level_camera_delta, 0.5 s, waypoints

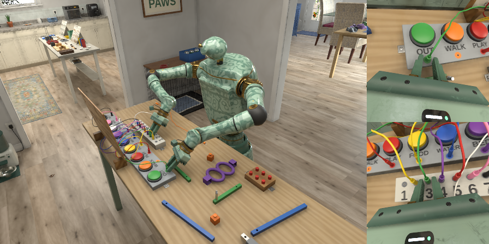R -238 782 1223, -54 71 -45, -65 0 76, 20. L -121 793 924, -68 71 -18, -26 -1 97, 24. Base. Camera 836, -3 50 86, 100 6 0

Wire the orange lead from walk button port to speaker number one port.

R510485509500500499501 L512486504500500499497 B500500500
